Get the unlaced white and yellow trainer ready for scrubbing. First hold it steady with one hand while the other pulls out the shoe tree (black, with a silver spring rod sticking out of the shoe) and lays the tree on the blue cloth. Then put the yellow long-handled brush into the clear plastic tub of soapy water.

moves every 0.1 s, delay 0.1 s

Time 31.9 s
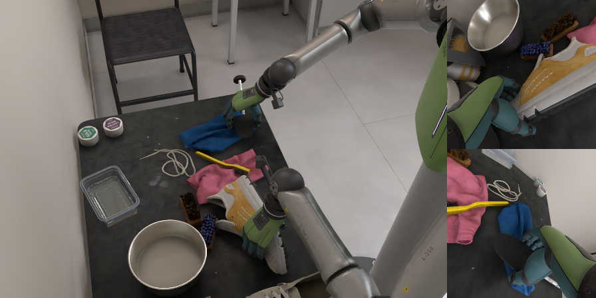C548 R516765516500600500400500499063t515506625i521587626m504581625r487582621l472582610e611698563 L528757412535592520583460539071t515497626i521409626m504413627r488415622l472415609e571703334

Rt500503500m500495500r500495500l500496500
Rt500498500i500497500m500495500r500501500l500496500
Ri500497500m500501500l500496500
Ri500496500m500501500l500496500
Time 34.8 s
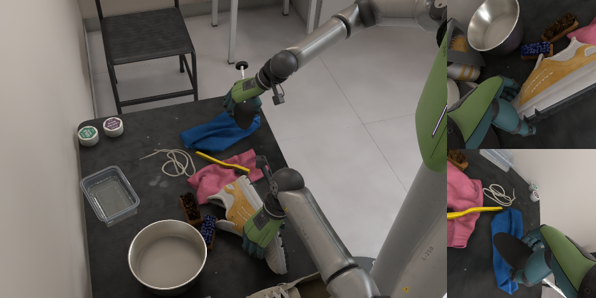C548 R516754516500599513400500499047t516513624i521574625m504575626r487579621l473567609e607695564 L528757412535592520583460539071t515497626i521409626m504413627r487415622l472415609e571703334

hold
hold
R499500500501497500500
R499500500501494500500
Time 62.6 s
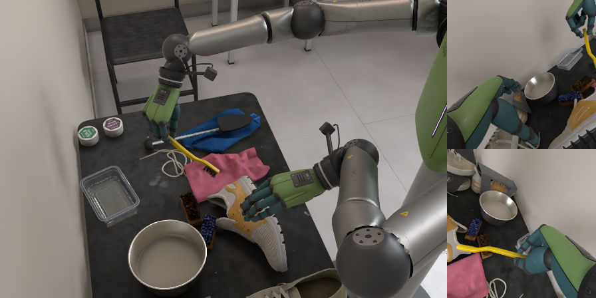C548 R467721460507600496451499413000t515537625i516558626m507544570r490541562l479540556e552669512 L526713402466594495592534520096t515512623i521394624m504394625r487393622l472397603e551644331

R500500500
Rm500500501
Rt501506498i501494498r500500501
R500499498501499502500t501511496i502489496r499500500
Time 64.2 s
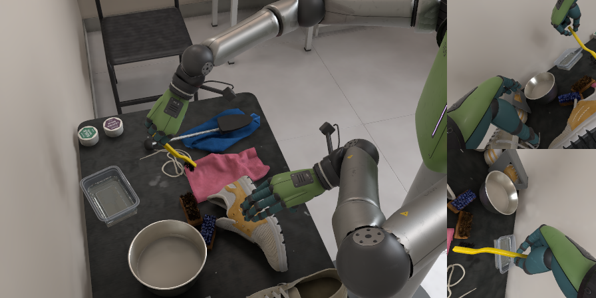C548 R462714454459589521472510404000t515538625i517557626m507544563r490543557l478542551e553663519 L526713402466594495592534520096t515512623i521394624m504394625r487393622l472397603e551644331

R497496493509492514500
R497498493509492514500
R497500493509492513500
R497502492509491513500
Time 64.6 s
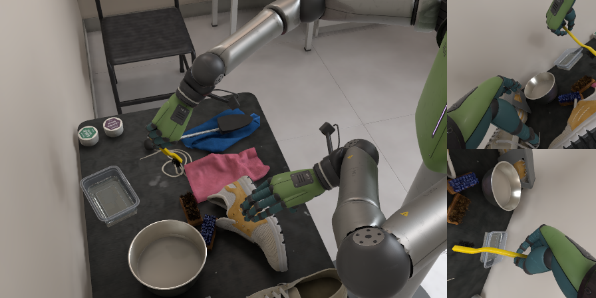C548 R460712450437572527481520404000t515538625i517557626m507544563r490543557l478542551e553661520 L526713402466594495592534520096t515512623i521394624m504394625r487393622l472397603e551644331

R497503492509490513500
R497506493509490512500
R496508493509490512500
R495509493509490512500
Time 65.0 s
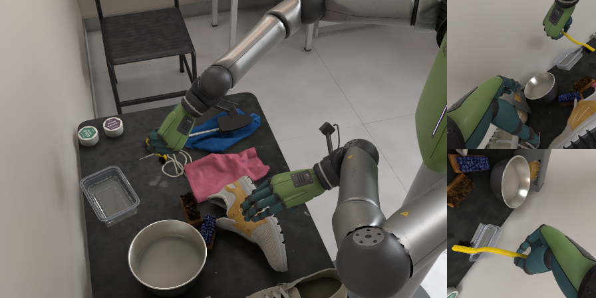C548 R458713447420555526490530405000t515538625i517557626m507544563r490543557l478542551e553662519 L526713402466594495592534520096t515512623i521394624m504394625r487393622l472397603e551644331

R495511494509489512500
R496513494509488511500
R496514494509488511500t503518493m500501500r499501499
R495516493509488511500
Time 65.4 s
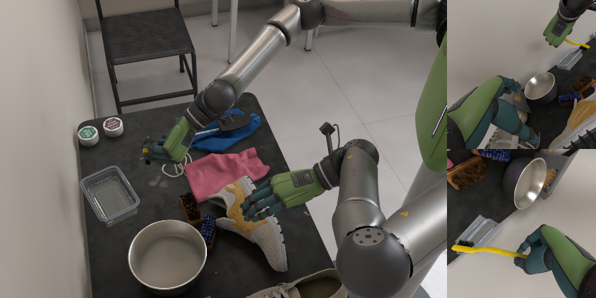C548 R456717444409537518499542409000t515538625i517557626m507544563r490543557l478542551e553665518 L526713402466594495592534520096t515512623i521394624m504394625r487393622l472397603e551644331

R494518494509488510500
R494518494509488510500
R494518494509487510500
R495519493509487510500
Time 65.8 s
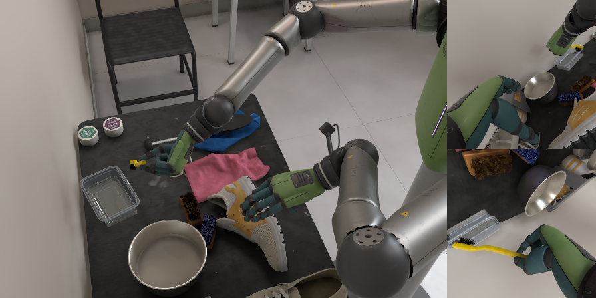C548 R453723441402520504508555417000t516538624i517557626m507545563r489543556l478542551e553670514 L526713402466594495592534520096t515512623i521394624m504394625r487393622l472397603e551644331

R494519494509488510500
R495518495508489509500
R495516495508490508500
R496512496506492506500
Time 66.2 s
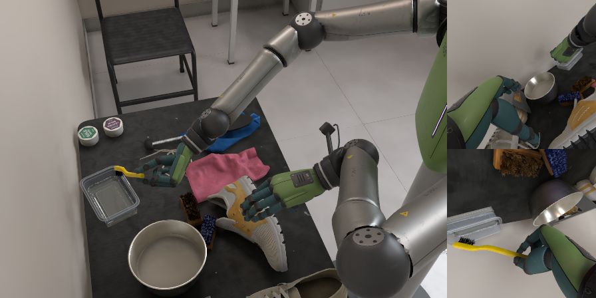C548 R450731437401506487513567427000t516538624i517557626m507545563r489543556l478542551e553675509 L526713402466594495592534520096t515512623i521394624m504394625r487393622l472397603e551644331

R498508497504494504500
R499504499
hold
hold
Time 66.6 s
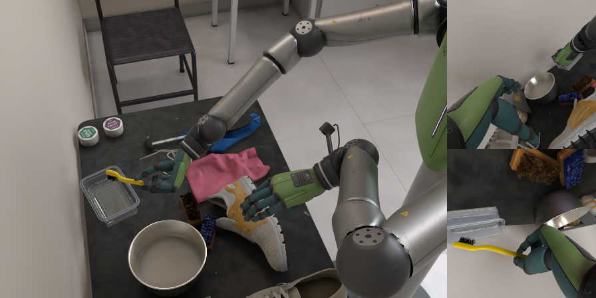C548 R449735436402500479515573433000t516538624i517557626m507545563r489543556l478542551e553677505 L526713402466594495592534520096t515512623i521394624m504394625r487393622l472397603e551644331

hold
R500508500t502515495i501485494
R500518499t502512496i501487495
R500526498t502511497i502489496
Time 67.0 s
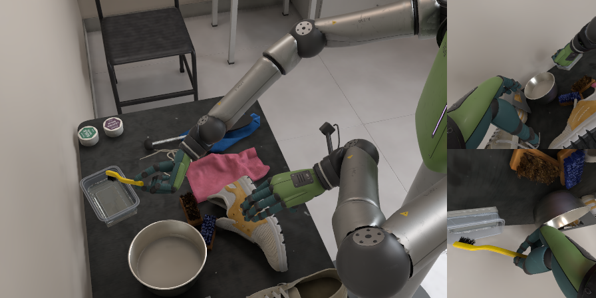C548 R449736435402500479515573433000t516538625i516557626m507545563r489543556l478542551e554678505 L526713402466594495592534520096t515512623i521394624m504394625r487393622l472397603e551644331

R501527498t500510497i501490497
R501524498t499509497i501491497
R500518499
R500514500t500508498i501491497m500500501r500499501l501499500
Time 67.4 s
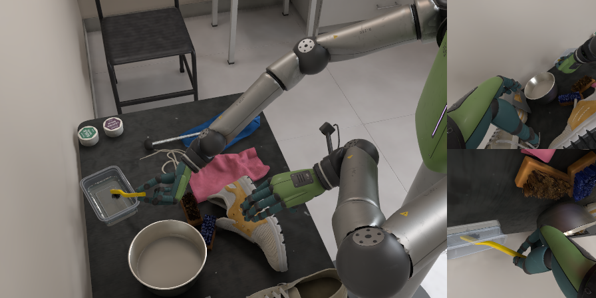C548 R449747435402500479515572433000t517537625i516558626m507545563r489543556l478542551e556686497 L526713402466594495592534520096t515512623i521394624m504394625r487393622l472397603e551644331

R500511500i501492497l501499501
R500507500t501507498
Rm500499501r500500501
Ri501492498l500500501
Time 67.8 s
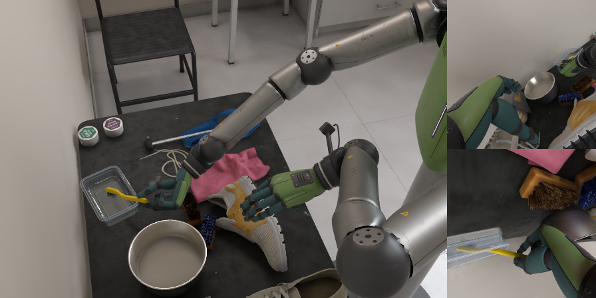C548 R449752434402500479515572433000t516537625i516558626m507545564r490542557l478541552e558689493 L526713402466594495592534520096t515512623i521394624m504394625r487393622l472397603e551644331

Rm500499501
Rt501505498i501494498m500500501
Rt500502500i500498499m500501500
Rt500499500i500501500l500500499
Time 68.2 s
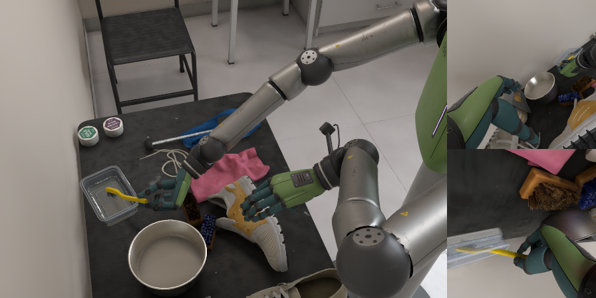C548 R449752434402500479515573433000t516537625i516558626m507544565r490542558l478541553e558689493 L526713402466594495592534520096t515512623i521394624m504394625r487393622l472397603e551644331

Rt500499500i500501500m500500499
Rt500498500i500502500
Rt500498500i499502500
Rt500494500i499505500m500499502r500499501l501500501
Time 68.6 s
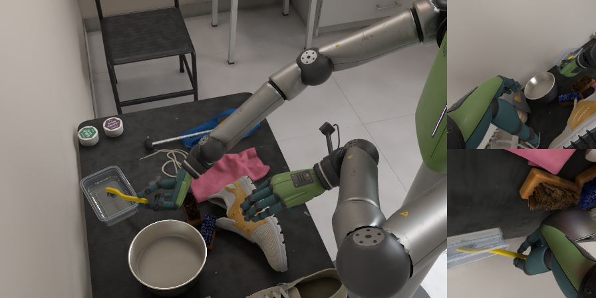C548 R449752435402500479515572433002t515535625i516559626m507545564r490542558l478541552e558689493 L526713402466594495592534520096t515512623i521394624m504394625r487393622l472397603e551644331

Rt500492500i499507500m500498504r500500503
Rt500494499i500505499m500497504r500498506l501497503
Rm499500506l501498504
Ri500501500r500499504l500499503
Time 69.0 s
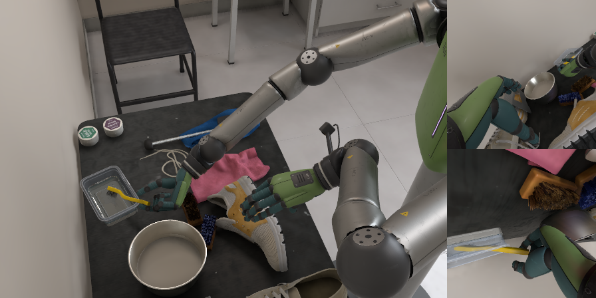C548 R449752435402500479515572433011t515529625i515565626m507543567r490542560l478541553e558689493 L526713402466594495592534520096t515512623i521394624m504394625r487393622l472397603e551644331

Rl500500502
Rm500500502r500500502l500500502
Rm500500502
Rl501500502
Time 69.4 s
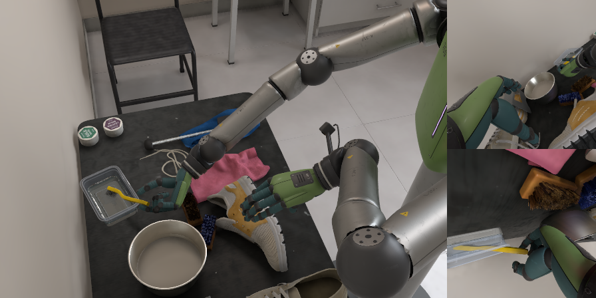C548 R449752435402500479515572433013t515527624i515567626m506543572r490540565l478539557e558689493 L526713402466594495592534520096t515512623i521394624m504394625r487393622l472397603e551644331

hold
Rm500501501
Rl500500501
hold
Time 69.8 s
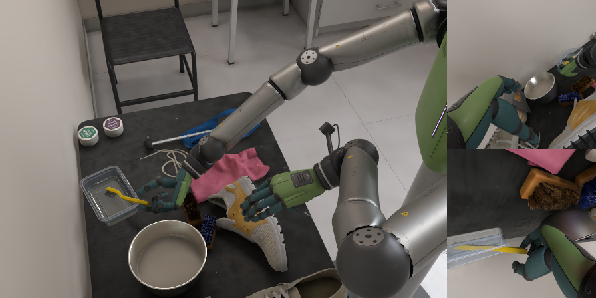C548 R449752435402500479515572433013t515527624i515567626m506543574r490540566l479539559e558689493 L526713402466594495592534520096t515512623i521394624m504394625r487393622l472397603e551644331

hold
hold
hold
hold
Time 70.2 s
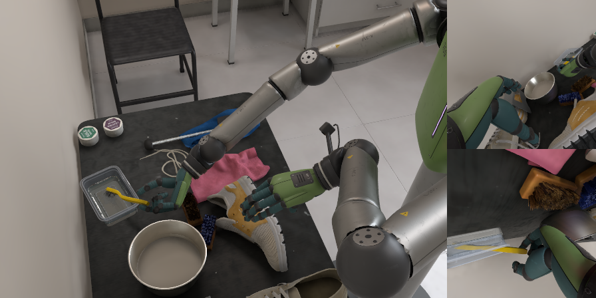C548 R449752435402500479515572433013t515527624i515567626m506544574r490540566l479539560e558689493 L526713402466594495592534520096t515512623i521394624m504394625r487393622l472397603e551644331

hold
hold
hold
hold
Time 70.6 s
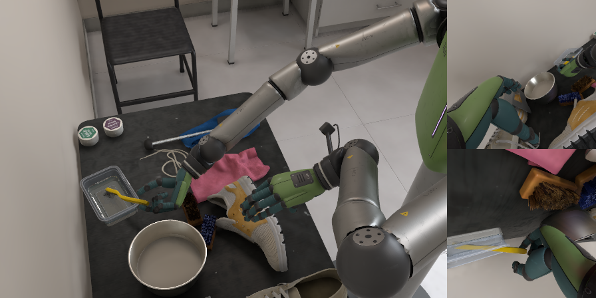C548 R449752435402500479515572433013t515527624i515567626m506544574r490540566l479539560e558689493 L526713402466594495592534520096t515512623i521394624m504394625r487393622l472397603e551644331

hold
hold
hold
hold
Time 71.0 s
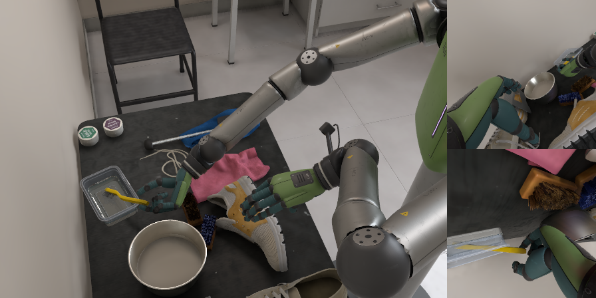C548 R449752435402500479515572433013t515527624i515567626m506544574r490540566l479539560e558689493 L526713402466594495592534520096t515512623i521394624m504394625r487393622l472397603e551644331

hold
hold
hold
hold
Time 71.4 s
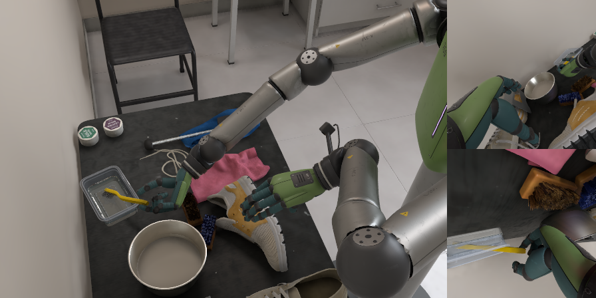C548 R449752435402500479515572433013t515527624i515567626m506544574r490540566l479539560e558689493 L526713402466594495592534520096t515512623i521394624m504394625r487393622l472397603e551644331

hold
hold
hold
hold
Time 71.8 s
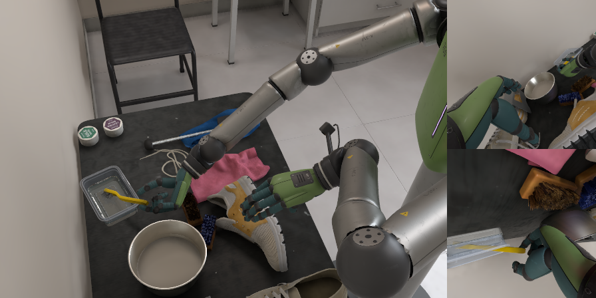C548 R449752435402500479515572433013t515527624i515567626m506544574r490540566l479539560e558689493 L526713402466594495592534520096t515512623i521394624m504394625r487393622l472397603e551644331

hold
hold
R506499498t500498501i500501500
R512498495
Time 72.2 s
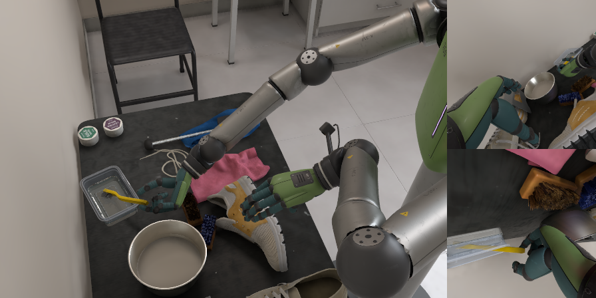C548 R449752435402500479515572433013t515527624i515567626m506544574r490540566l479539560e558689493 L526713402466594495592534520096t515512623i521394624m504394625r487393622l472397603e551644331

R515498495t500499500
R515496495
R516491499
R518484502
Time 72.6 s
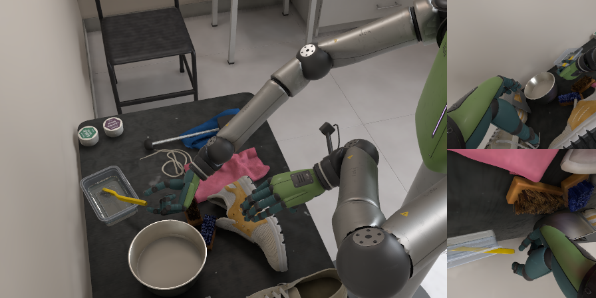C548 R455750432402500479515572433015t515526624i515568626m506544574r490540566l479539560e559691501 L526713402466594495592534520096t515512623i521394624m504394625r487393622l472397603e551644331

R521478506
R524474509
R527471514
R529469518
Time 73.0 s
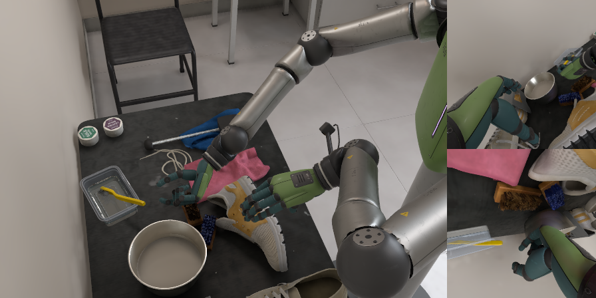C548 R464741435402500479515573433015t515526624i515568626m506544574r490540566l479539560e562691517 L526713402466594495592534520096t515512623i521394624m504394625r487393622l472397603e551644331

R531468520
R531470520
R529471520
R525475518e515491529
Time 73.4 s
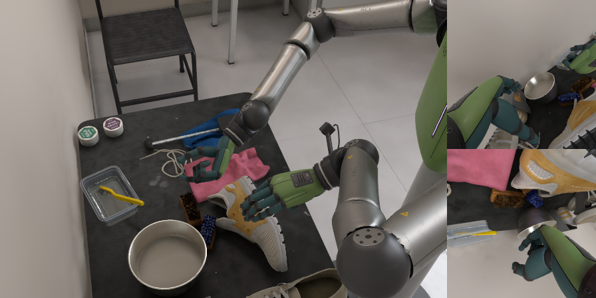C548 R478728443402500479515573433015t515526624i515568626m506544574r490540566l479539560e567685535 L526713402466594495592534520096t515512623i521394624m504394625r487393622l472397603e551644331

R519482513
R513488508
R506493503
R502498501
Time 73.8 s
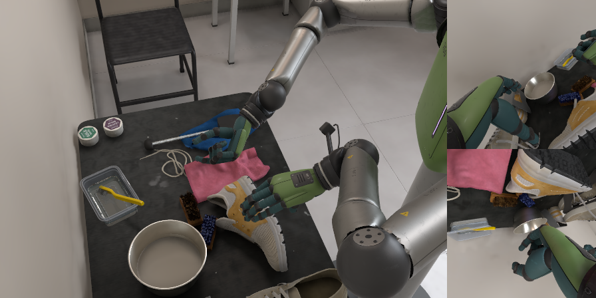C548 R487719449402500479515573433015t515526624i515568626m506544574r490540566l479539560e572682545 L526713402466594495592534520096t515512623i521394624m504394625r487393622l472397603e551644331

hold
hold
hold
hold
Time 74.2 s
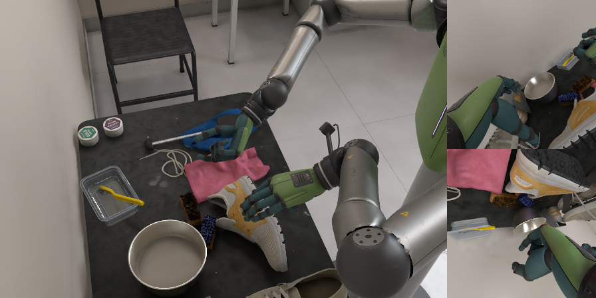C548 R487718450402500479515573433015t515526624i515568626m506544574r490540566l479539560e572682546 L526713402466594495592534520096t515512623i521394624m504394625r487393622l472397603e551644331

hold
hold
hold
hold
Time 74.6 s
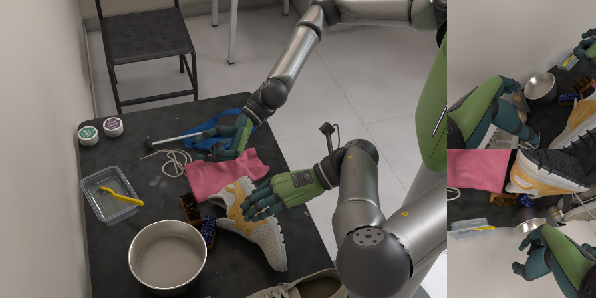C548 R487719450402500479515573433015t515526624i515568626m506544574r490540566l479539560e572682546 L526713402466594495592534520096t515512623i521394624m504394625r487393622l472397603e551644331

done
